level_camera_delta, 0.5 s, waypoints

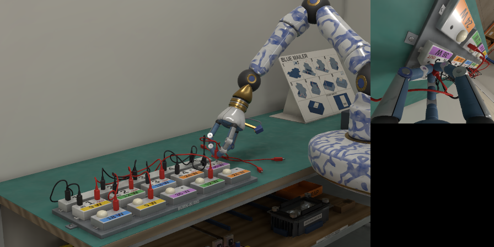R 94 531 1752, -42 82 -38, -58 -56 -58, 4, tips 0 -7 144, 11 5 146, -11 4 145. Base. Camera 599, 0 24 97, 100 2 0

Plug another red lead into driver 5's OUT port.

R500517499500500499506t500515491i476487482m525488482 B500500500
